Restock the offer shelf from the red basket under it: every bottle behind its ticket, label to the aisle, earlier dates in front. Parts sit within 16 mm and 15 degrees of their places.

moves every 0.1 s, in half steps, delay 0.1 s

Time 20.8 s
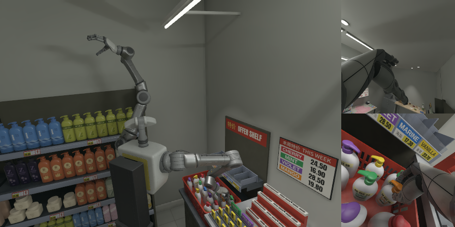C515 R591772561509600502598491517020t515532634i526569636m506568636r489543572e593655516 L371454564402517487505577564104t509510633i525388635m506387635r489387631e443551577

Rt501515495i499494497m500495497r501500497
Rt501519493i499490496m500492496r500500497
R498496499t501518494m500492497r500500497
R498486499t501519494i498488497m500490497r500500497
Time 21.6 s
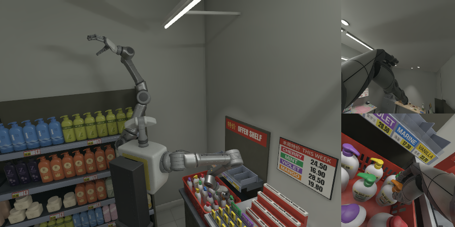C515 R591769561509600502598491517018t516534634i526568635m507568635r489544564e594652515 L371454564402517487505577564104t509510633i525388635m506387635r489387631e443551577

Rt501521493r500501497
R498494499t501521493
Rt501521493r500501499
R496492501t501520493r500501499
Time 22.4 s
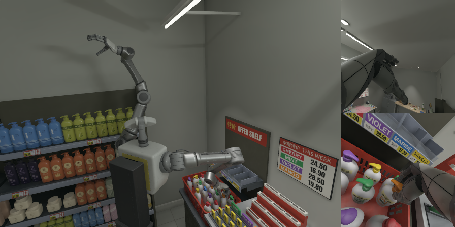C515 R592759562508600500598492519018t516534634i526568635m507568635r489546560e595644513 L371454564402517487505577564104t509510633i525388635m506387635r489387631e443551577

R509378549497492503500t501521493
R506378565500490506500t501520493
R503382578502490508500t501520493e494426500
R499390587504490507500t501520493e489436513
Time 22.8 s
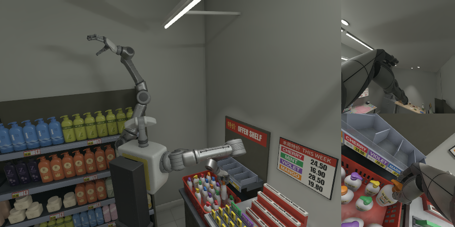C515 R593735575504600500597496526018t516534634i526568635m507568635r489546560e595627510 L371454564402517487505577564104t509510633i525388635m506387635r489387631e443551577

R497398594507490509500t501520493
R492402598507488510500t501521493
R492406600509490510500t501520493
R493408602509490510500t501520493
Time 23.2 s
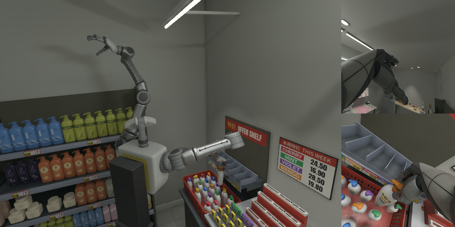C515 R593715596497600504594501533018t516534634i526569635m507568635r489546560e592618514 L371454564402517487505577564104t509510633i525388635m506387635r489387631e443551577

R493412604509490510500t501520493
R496412607509488510500t501521493
R503416609508488508500t501521493
R514422610505486505500t501520493
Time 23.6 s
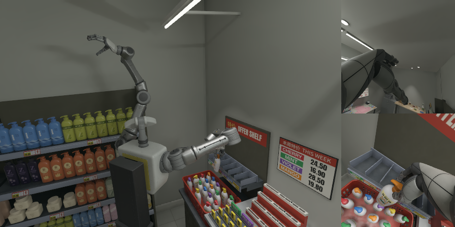C515 R593698618490599509591506540018t516534634i526569635m507568635r489546560e589614523 L371454564402517487505577564104t509510633i525388635m506387635r489387631e443551577

R529436604504486501500t501520492
R547450595503484495500t501520492e476512563
R569474583501484487500t501520493e475526567
R584498570499482480500t501520493e474536570
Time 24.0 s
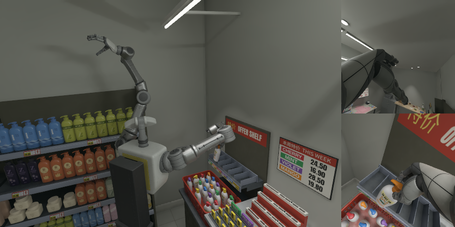C515 R602687639491599508586504551018t516534633i526569635m507568635r489546560e584617536 L371454564402517487505577564104t509510633i525388635m506387635r489387631e443551577

R583520554498484478500t501520493e477548560
R575532539498488478500t501520493
R557538526499492482500t501520493
R540540516500494485500t501520493
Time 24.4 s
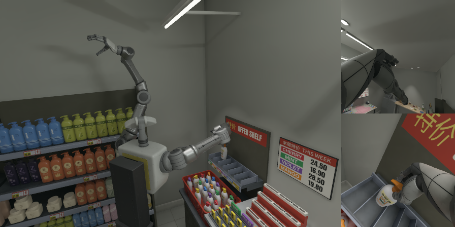C515 R619693649503600505581495559018t516534633i526569635m507568635r489546560e580626546 L371454564402517487505577564104t509510633i525388635m506387635r489387631e443550577

R521536507t501520493
R506530500501498496500t501520493
R501522498t501520493
R499514496t501520493
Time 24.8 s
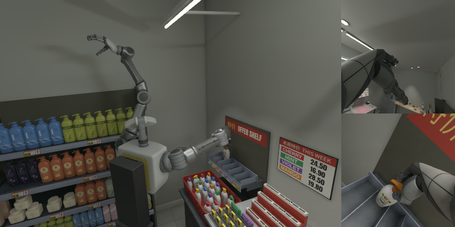C515 R622700650506600505579492561018t516534633i526569635m507568635r489546560e579631549 L371454564402517487505577564104t509510633i525388635m506387635r489387631e443550577

Rt501520493
Rt501520493
Rt500520493
Rt500520493
R496500499t500515495i499491497m500493497
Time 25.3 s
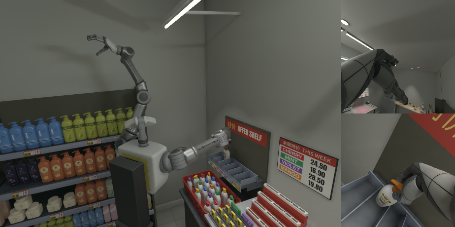C515 R622701650507600505579491560018t516534633i526568635m507568635r489546560e579631549 L371454564402517487505577564104t509510633i525388635m506387635r489387631e444551577

Rt500505499i500497499m500498499
R496498499t500499500i500501500m500501500
hold
Ri499501500m500501500
Rt500499500i500501500m500501500
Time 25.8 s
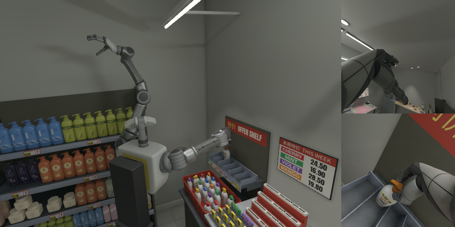C515 R622701650507600505579492560022t516532633i526570635m507570635r489546560e579631549 L371454564402517487505577564104t509510633i525388635m506387635r489387631e444551577

Rt500498500i500503500m500503500
R495496497t499494500i500506500m500507500r500499503
R497490497t499494500m500507500r500498506
R500476500i500503500m500504500r500497507
R504460501r500498507
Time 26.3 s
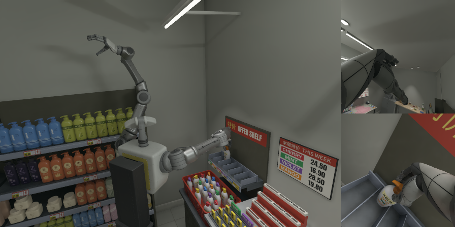C515 R622700650507600505579492560034t515526634i526576635m507577635r489545564e579631549 L371454564402517487505577564104t509510633i525388635m506387635r489387631e444551577

R504444501m500499500r500499505
R501440498
R483456490499504498500
R462480483501508498500r500500501
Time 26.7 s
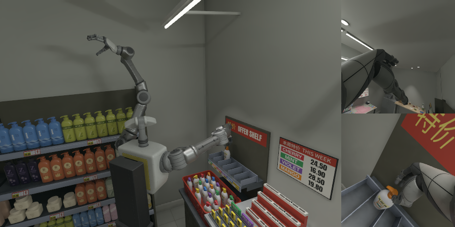C515 R623690650507600505579491560034t514525633i526576635m507576635r489543570e579625547 L371454564402517487505577564104t509510633i525388635m506387635r489387631e444551577

R436510472501512498500
R415532463499516498500
R403556458499518498500
R401572459499520498500
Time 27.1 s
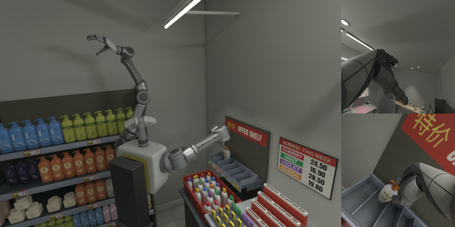C515 R610694644509599506585489552034t514525633i526576635m507576635r489543571e580619544 L371454564402517487505577564104t509510633i525388635m506387635r489387631e444551577

R406586460498520499500
R411592462498520501500
R418598465498520501500
R422602466498520501500
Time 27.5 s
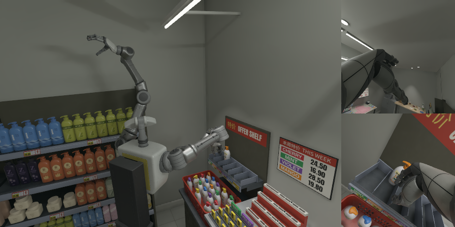C515 R591712636511599505591488540034t514525633i526576635m507576635r489543571e578623549 L371454564402517487505577564104t509510633i525388635m506387635r489387631e444551577

R426604466498520501500
R433608467498520501500
R442612470499520502500
R451612472501518502500
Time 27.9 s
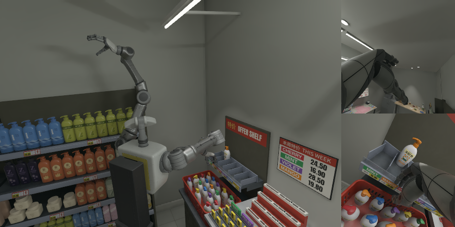C515 R577734630511599502596489526034t514525633i526576635m507576635r489543571e572637558 L371454564402518487505577564104t509510633i525388635m506387635r489387631e444550577

R462602475501514502500
R471586479501512502500
R479564485501510502500
R487546489500506500500
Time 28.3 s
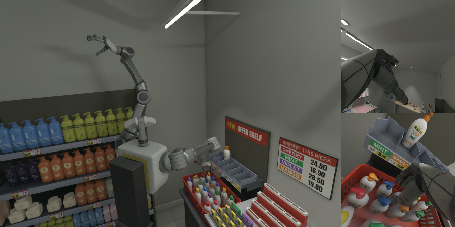C515 R570755625509600502598491516034t514525633i526576635m507576635r489543571e567651562 L371454564402518487505577564104t509510633i525388635m506387635r489387631e444550577

R492528494
R495516495500502500500
R497506497
hold
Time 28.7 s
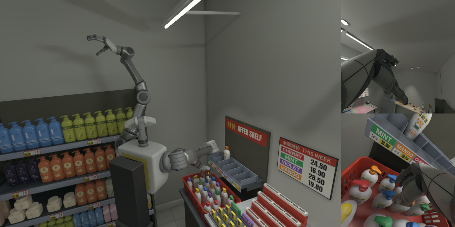C515 R568761624509600501599491513034t514525633i526576635m507576635r489543571e566655562 L371454564402518487505577564104t509510633i525388635m506387635r489387631e444551577

hold
hold
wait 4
R498514499500502500500
R495530497
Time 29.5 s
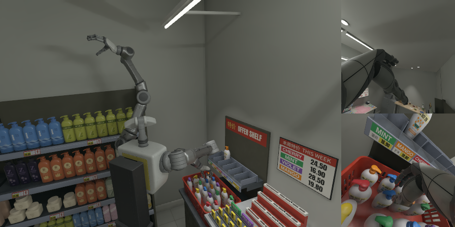C515 R568761624509600501599491513034t514525633i526576635m507576635r489543571e566655562 L371454564402517487505577564104t509510633i525388635m506387635r489387631e444551577

R495540495500502500500
R497540497500502500500i500499500m500499500
R497534497t500503501i500495500m500496500
R497524497t501507501i500492500m500492500
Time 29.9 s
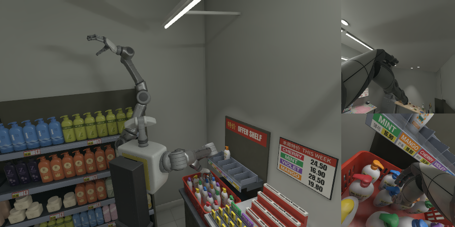C515 R568769624509600501599491511034t514525634i526576635m507575635r489543571e563662563 L371454564402518487505577564104t509510633i525388635m506387635r489387631e444551577

R499514498t502510500i500490500m500490500
R499508498t501505500i500495500m500496500
R499504498t500499500m500499500
Rt501508498i499496499m500497499r500501499
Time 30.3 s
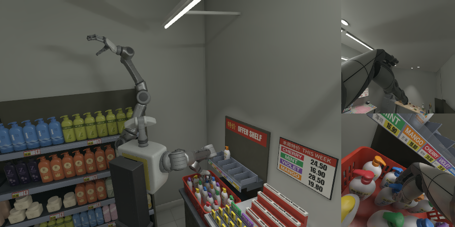C515 R568772624509600501599491511021t515531635i526568636m507568635r489543571e562664563 L371454564402518487505577564104t509510633i525388635m506387635r489387631e444551577

Rt502518495i498492497m500492497r500500497
R499496498t502525491i498489496m499489495r500500497
R499486498t502523492i498489496r500500497
R500476500t502523492i498487496m499489495r500500497
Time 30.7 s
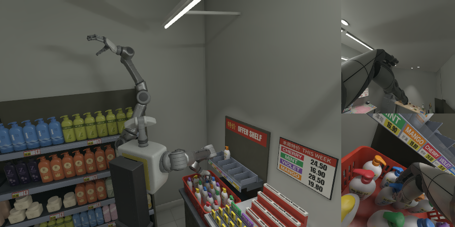C515 R568773624509600501599491511018t516533634i526567635m506567635r489543568e562663563 L371454564402517487505577564104t509510633i525388635m506387635r489387631e444551577

R500472500t502523492r500500497
R499476498t502523492r500501497
R498484499t502523492r500501497
Rt502523492r500501497
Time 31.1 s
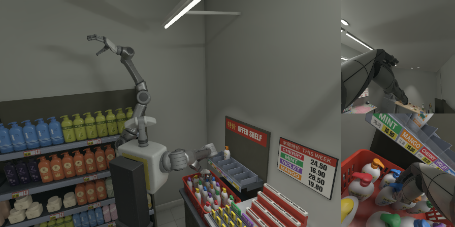C515 R568768624509600501599491511017t516533634i526567635m506567635r489544565e563660563 L371454564402517487505577564104t509510633i525388635m506387635r489387631e443550577

Rt502523492r500501497
R499496498t502523492
R499492498t501523492r500501498
R503472497501500502500t501523492r500502499
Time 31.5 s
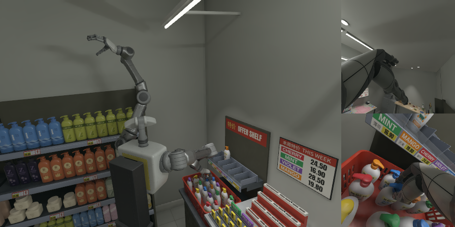C515 R568768624509600501599491511017t516533634i526567635m506567635r489545561e564660563 L371454564402517487505577564104t509510633i525388635m506387635r489387631e443551577

R509448495t501523492
R525414491501498504500t501523492m500489496
R536390486500496508500t501523492
R547376476498496509500t501523492
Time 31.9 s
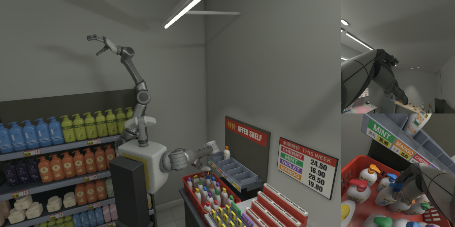C515 R571756623507600502599493512017t516533634i526567635m506567635r489547560e571648558 L371454564402517487505577564104t509510633i525388635m506387635r489387631e444550577

R553374467496496507500t501523492
R557376457494498508500t501523492
R556378447491498507500t501523492e544410426
R556382439490498507500t501523492e538418421
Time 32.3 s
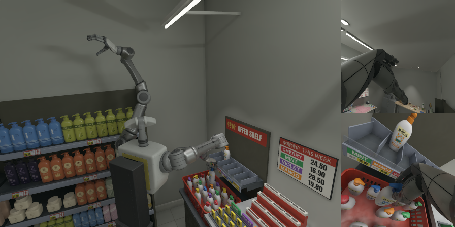C515 R582731616501600499599499515017t516533634i526567635m506567635r489547560e582628543 L371454564402517487505577564104t509510633i525388635m506387635r489387631e443551577

R557386435489498505500t501523492e533426416
R558390432489498505500t501523492e528436413
R561392429489498505500t500523492e522442413
R568396431489500505500t500523492e517450412
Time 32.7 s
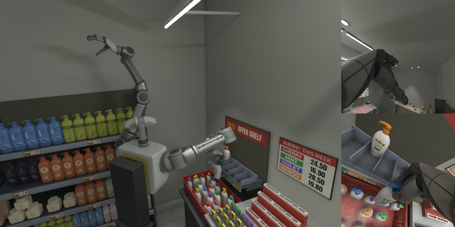C515 R594709602497600492599504516017t516533634i526567635m506567635r489547560e589613524 L371454564402517487505577564104t509510633i525388635m506387635r489387631e443551577

R574402436490500503500t500523492e511460420
R584418450496502499500t500523492e508472431
R592438466501504496500t500523492e506486453
R603464488508506490500t500523492
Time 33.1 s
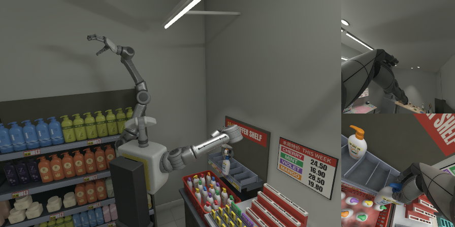C515 R611691590496599488599506515017t516533634i526567635m506567635r489547560e591607509 L371454564402517487505577564104t509510633i525388635m506387635r489387631e443551577

R609488505513506486500t500523492m500489495
R601512513515506486500t500523492
R585526516513506486500t500523492
R562534514511506489500t500523492
